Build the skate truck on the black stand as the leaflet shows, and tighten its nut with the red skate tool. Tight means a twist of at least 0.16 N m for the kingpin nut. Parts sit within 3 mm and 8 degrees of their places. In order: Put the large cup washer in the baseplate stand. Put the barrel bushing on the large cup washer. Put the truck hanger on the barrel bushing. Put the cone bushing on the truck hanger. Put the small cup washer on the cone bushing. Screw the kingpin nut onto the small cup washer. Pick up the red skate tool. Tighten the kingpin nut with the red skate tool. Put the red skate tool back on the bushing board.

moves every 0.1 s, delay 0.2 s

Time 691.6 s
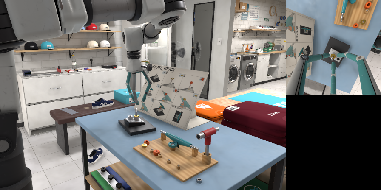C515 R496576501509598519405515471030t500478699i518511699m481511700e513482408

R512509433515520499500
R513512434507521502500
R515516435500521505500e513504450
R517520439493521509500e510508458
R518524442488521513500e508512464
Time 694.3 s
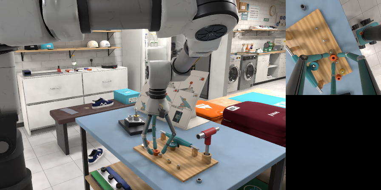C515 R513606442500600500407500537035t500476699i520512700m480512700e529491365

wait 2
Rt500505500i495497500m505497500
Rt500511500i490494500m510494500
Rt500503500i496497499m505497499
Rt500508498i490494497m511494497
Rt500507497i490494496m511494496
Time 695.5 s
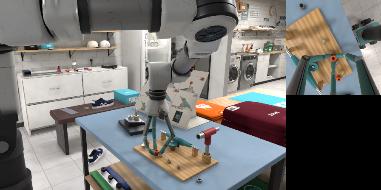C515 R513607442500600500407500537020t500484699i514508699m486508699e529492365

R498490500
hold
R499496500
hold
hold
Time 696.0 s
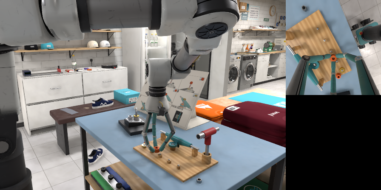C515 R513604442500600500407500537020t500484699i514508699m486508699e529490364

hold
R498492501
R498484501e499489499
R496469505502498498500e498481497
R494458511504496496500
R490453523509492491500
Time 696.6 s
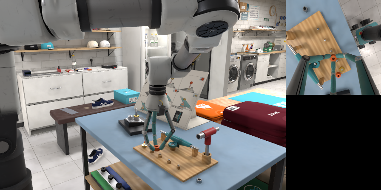C515 R513602442500600500407500537020t500484699i514508699m486508699e529489364

R485453534514488487500
R481458543518484484500
R480463549519483483500
R479468554517481484500i489495496e494480522
R478472559514480486500e492485533
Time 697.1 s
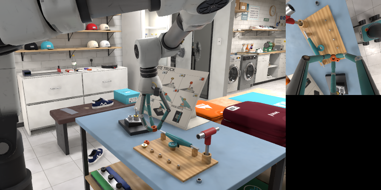C515 R510585452511598514404507526020t500484699i514508699m486508699e527478365

R479476564509479489500e490488541
R479480567503478493500
R481484569494478498500
R481486569487478502500
R483489567481480505500
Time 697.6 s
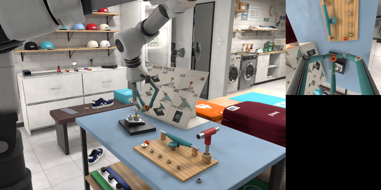C515 R503574477521591536402522501019t500484699i514508699m486508699e524471379

R484492563478481508500
R484496558476483509500
R485500552477484509500
R487505538483488507500
R491510523490492504500
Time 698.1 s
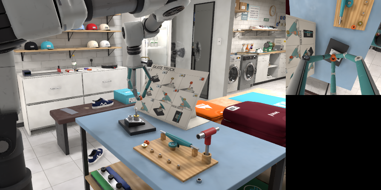C515 R496570502507599515405512470019t500484699i514508699m486508699e513478407

R496509510
hold
R500502500
hold
hold
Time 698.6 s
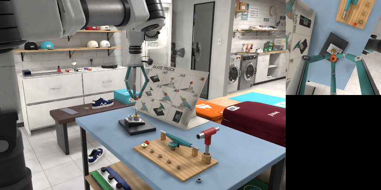C515 R492574511500600499409500458019t500484699i514508699m486508699e501486423

hold
hold
R499504500
R499511500
R498520499
R498525499i491494497
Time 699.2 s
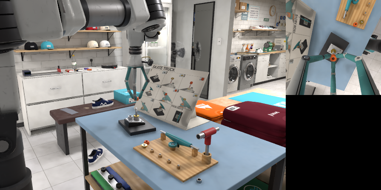C515 R492575511500600500409500458019t500484699i514508699m486508699e502486423

R499523500
R499519500
R499518500
R499519500
R498523500
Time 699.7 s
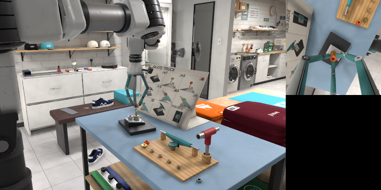C515 R492584511500600500409500458020t500484699i514508699m486508699e501491424

R498524500
R498521500
R499516500
R499509500
R499504500
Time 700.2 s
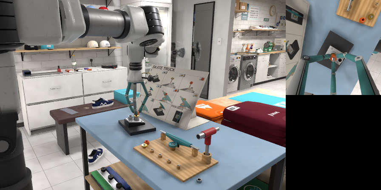C515 R492593511500600500409500458020t500484699i514508699m486508699e501497425

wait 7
R499500500t500503499i495497498m505497498
Rt500499500i500500501m500500501
Ri501500500m499500500
Rt500499500i501501500m499501500
Rt500498500i502501499m498501499
Rt500497500i503501500m498501500
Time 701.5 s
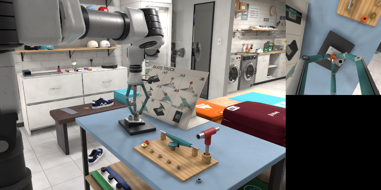C515 R492594511500600500409500458022t500482699i515508700m484509700e501498425

Ri503501500m498501500
Rt500498500i503502500m497502500
Ri502502500
Rt500498500
hold
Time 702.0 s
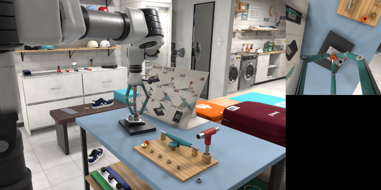C515 R492595511500600500409500458030t500479699i519510699m481511699e501498425

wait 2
R498493500t500496500i504502500m497502500
R498486500t500492500i507504500m493504500
R499472500
R500461499
R503453493504500498500
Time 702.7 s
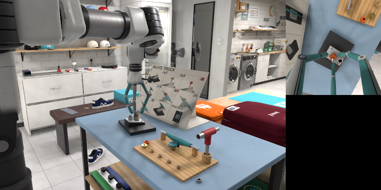C515 R492592511500600500409500458044t500471699i524514699m476514699e501497425

R506454485507499496500
R512464476512498492500
R516477469516497490500e534464447
R519489464518496489500
R521496461519496489500
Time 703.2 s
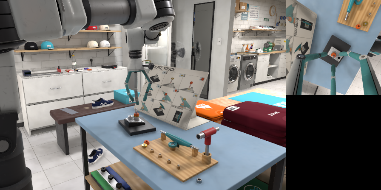C515 R496576507506599509410509458049t500469699i526515699m473515699e507485417

R524500456518495489500
R527503452516495489500
R531505448510495490500
R533507446504495492500e516492444
R536509447496495496500
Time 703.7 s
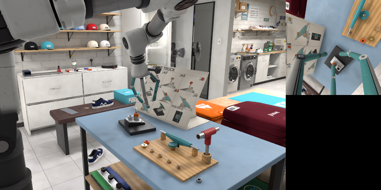C515 R507575491520592534416534458049t500469699i527515699m473515699e520474392

R537512449490495500500
R536514454485495505500
R533515459482495509500
R530515465481496511500
R527516469481496512500
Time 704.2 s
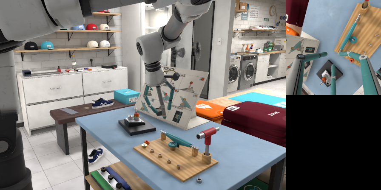C515 R523580470520594528420532449049t500469699i527515699m473515699e526474372

R524518472482496512500
R521521475483497512500
R514521482488498509500
R508518490493499505500
R502512495
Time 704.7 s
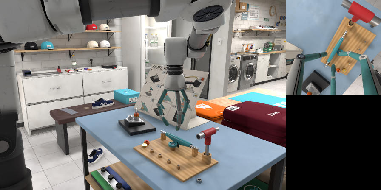C515 R533588456503600504420505440049t500469699i527515699m473515699e528482370

hold
hold
hold
hold
hold
hold
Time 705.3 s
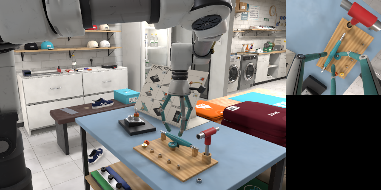C515 R534592454500600500420500440049t500469699i527515699m473515699e528486372

hold
R499499501
R499498501
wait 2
R499503501
R499509501
R499516501
R498519501
R498519501
R498516500e499507504
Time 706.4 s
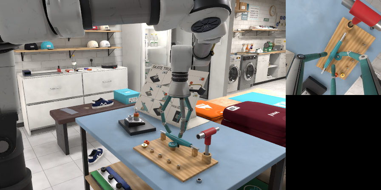C515 R534595455500600500420500440049t500469699i527515699m473515699e528487373

R499510500e500504503
hold
hold
hold
hold
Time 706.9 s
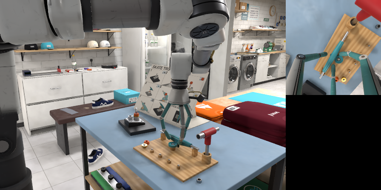C515 R534601455500600500420500440049t500469699i527515699m473515699e528490374

hold
Rt500503500i496498500m504498500
hold
Rt500503500
Rt500503500i496498500m504498500
Rt500503500
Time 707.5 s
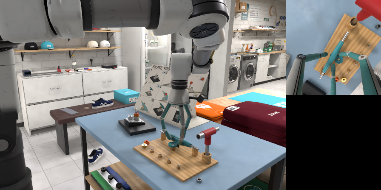C515 R534601455500600500420500440043t500472699i524514699m476514699e528490374

Rt500503500i496498500m504498500
Rt500503501i497498501m503498501
Rt500503500i497498500m503498500
Rt500504500i496497500m504497500
Rt500505500i495497500m505497500
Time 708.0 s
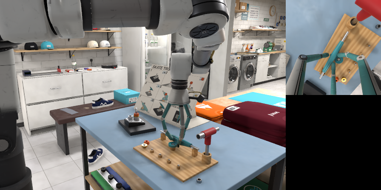C515 R534601455500600500420500440033t500476699i519511699m481511699e528490374

hold
Rt500501500i499499499m501499499
Rt500507497i491493496m509493496
Rt500514495i482488492m518488492
Rt500519493i477486490m523486490
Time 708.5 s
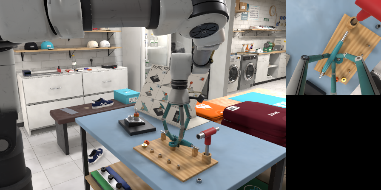C515 R534601455500600500420500440024t500480700i515510700m485510700e528490374

Ri483488492m517488492
Rt500519494i485487493m515487493
hold
hold
R499493501
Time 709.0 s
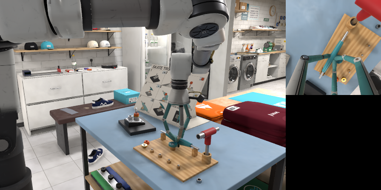C515 R534601455500600500420500440011t500482698i505507696m495508696e528490374

R499485501500499499500
R496470503500496498500
R492457505502491496500
R484450513504479490500
R476452520507466485500
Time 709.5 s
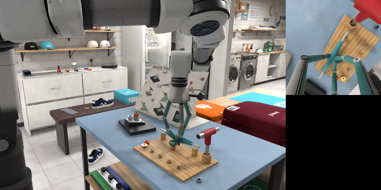C515 R534597455500600500421500439010t500482698i504507697m496507697e528488374

R469460527509455480500
R466468530510450478500e494470501
R465475532509447478500e494476504
R465478532507446478500e494480506
R465481533503445479500e494484510
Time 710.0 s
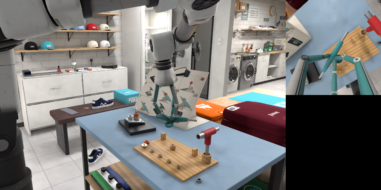C515 R527580464518597514458520411010t500482698i504507697m496507697e526475373

R465483535500444480500e493486515
R465486536496444481500e492490521
R466488538492444482500e490491527
R467490538489444484500
R468491539486444487500
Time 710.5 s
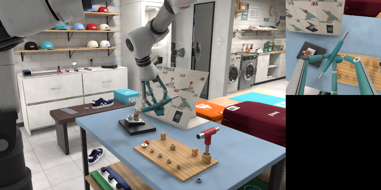C515 R514573479525590536538525411010t500482698i504507697m496507697e523467378

R469492539483444490500
R469494540480444493500
R470494540478444497500
R470496541476445499500
R470498540476446500500
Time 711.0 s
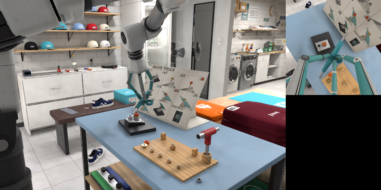C515 R501570494513594533593500462010t500482698i504507697m496507697e518469393

R470502537477450500500
R476507527483462501500
R484511516489477500500
R493509506495489500500
R498505501499496499500
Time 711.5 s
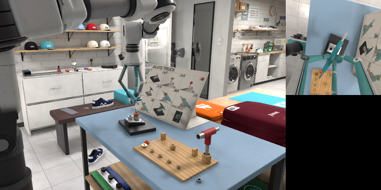C515 R489571507500600504595499533010t500482698i504507697m496507697e505480418

hold
hold
hold
hold
hold
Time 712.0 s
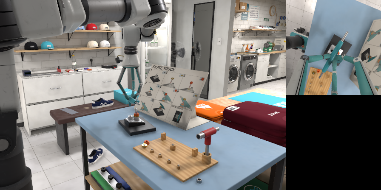C515 R487574509500600500591500541010t500482698i504507697m496507697e502483422

R498503500500500499500
R498509500500500498500
R498516500500500497500
R498520500500500497500
R499520500500500497500
R499519500
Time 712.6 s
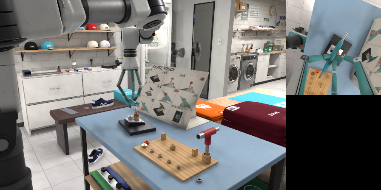C515 R487577508502600500591498541010t500482698i504507697m496507697e502484422

R498516500
R498514500
R499512500
R499511500
R499510500
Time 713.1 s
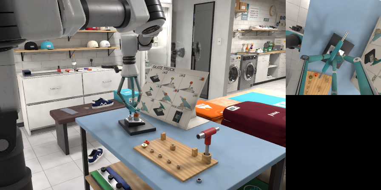C515 R487585508504600500591496541010t500482698i504507697m496507697e501488424

R498509500
R499506501
hold
hold
hold
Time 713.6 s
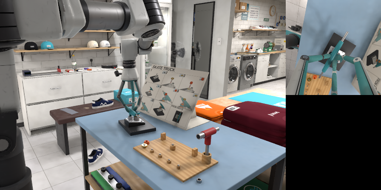C515 R487589509504600500591496541010t500482698i504507697m496507697e501490424

R499501500t500516495i489489493m511489493
Rt500506498i501496498m499496498
Rt500495501i514504502m486504502
Rt500491501i519506503m481506503
Rt500490502i521507504m480507504
Ri511504502
Rt500499500i503501500m498501500
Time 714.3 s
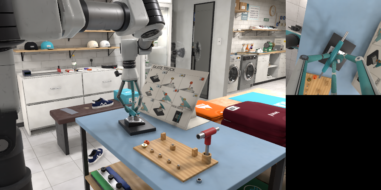C515 R487589509504600500591496541027t500478699i515510698m484510698e501491424

Ri498500500
hold
Ri499500500
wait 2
R499493500t500504500i495497500m504498500
R499485500e499489500
R499470498502501499500t500504500m504498500
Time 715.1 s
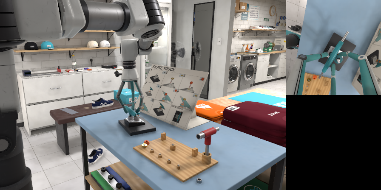C515 R487589509504600500591496541042t500473699i524514700m476514699e501491424

R500461493505502498500t500503499i496497498m504498499
R504463482512504496500t500510497i488493495m512493496
R507473470520506494500t500501500i497498500m502499500
R510486460526508493500t500505499i493496498m507496498
R510497453528510494500t500495502i507504503m494504503
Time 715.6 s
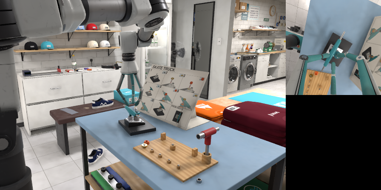C515 R488579507506600505592492539025t500480698i515509698m484509698e504481420

R512506446524511496500
R514513442517513498500m494503502
R516521442505515503500
R518527446493515507500i501501500e515509467
R518531454483514512500e511519482
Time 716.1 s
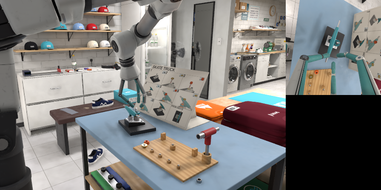C515 R495577490517591537594474520029t500479699i518510699m482511700e518469394

R517533461477512514500
R514534469475510515500
R512535473477508515500
R508531482483506511500
R504525489
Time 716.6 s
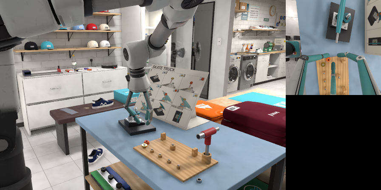C515 R502590470509598516599490505030t500478699i519511699m481511700e523476386

R500515495
R499507498
hold
hold
hold
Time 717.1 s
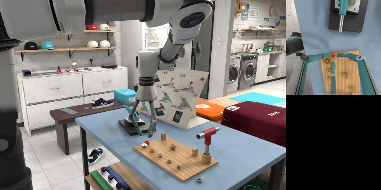C515 R504600464500600500600500501030t500478699i519511699m481511700e523484388

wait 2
R499503500
R499507499
R499512498
R499515499
R499515499
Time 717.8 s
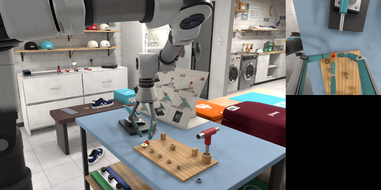C515 R504602464500600500600500501030t500478699i519511699m481511700e524485388

R498513500
R498508500
R499504500500500500500
hold
hold
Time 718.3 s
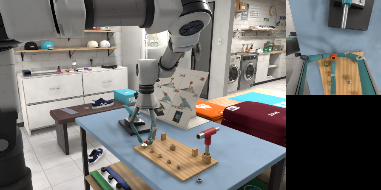C515 R504607464500600500600500501030t500478699i519511699m481511700e523489389

hold
Rt500502500i498499500m503499500
Rt500504500i496497500m505498500
Rt500505500
Rt500504500i496498500m504497500
Rt500504500i496498500m504497500
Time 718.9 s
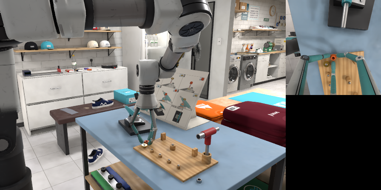C515 R504607464500600500600500501024t500481699i516509699m485509700e524489389

Rt500501500i498499500m502499500
Rt500505499i494496498m506496498
Rt500505498i493496497m507496497
R498498501t500506498i492496497m508496497
R498495501
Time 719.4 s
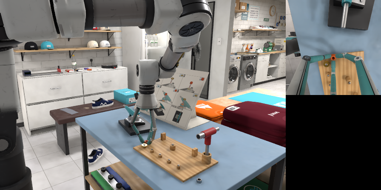C515 R504607464500600500600500501016t500485699i513507699m488507700e524489389

R498492501m507496498
R499489500
R499489500
hold
R499495500
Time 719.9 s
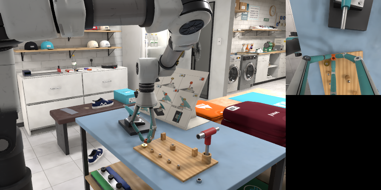C515 R504605464500600500600500501015t500486699i512507699m488507699e524488389

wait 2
R498499500
hold
R498496500
R499490500
R498477502502501499500e500484495
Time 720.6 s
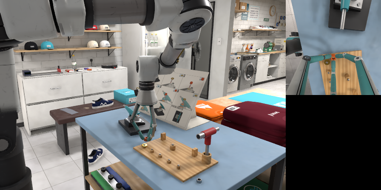C515 R504604464500600500600500501015t500486699i512507699m488507700e524487388

R497463506505502498500
R494453512510505496500
R491451519517509493500
R488454526522512491500
R487458532525514490500i493497498m506495497
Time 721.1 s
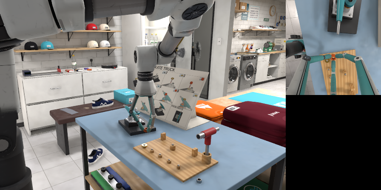C515 R504592466503600507600497497015t500486699i512507699m488507700e524480386

R485463539524516492500
R483467548522518496500
R483472557514520502500e486491532
R484476562504521508500
R487482561493521512500
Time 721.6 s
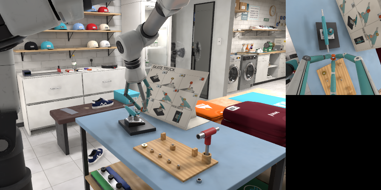C515 R500576483518592536596492474015t500486699i512507699m488506699e521467386

R489487555484519514500
R490492549479516515500
R490497544477514515500
R490503536479511514500
R492508524486507509500
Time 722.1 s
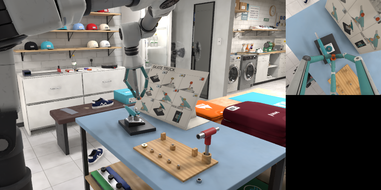C515 R495571504510598517586500449015t500486699i512507699m488506699e512472407

R495510513493504505500i494496498m508496498
R498507504
hold
hold
hold
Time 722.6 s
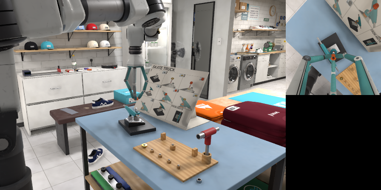C515 R492574511500600500582500442015t500486699i512507699m488507700e501483423

hold
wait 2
R499504500
R498510500
R498519499
R498524499
